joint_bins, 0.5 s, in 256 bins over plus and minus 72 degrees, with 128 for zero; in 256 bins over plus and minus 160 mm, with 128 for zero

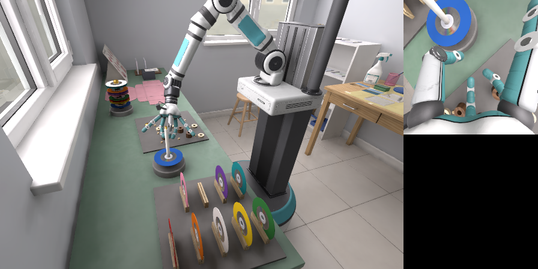R joints 10 40 113 67 39 31, 591 53 80, 24 54 -81, -8 -82 -57, 53, tips 0 -35 146, 112 -37 129, 21 28 146, -20 28 147, -112 -36 130. Torso joints 650. Base. Camera 719 864 606, -29 -79 -54, -94 33 2

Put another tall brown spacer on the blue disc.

116 125 125 67 107 183 87 128 128 128 128 128 128 128 128 128 128 128 128 128 128 128 128 128 128 128
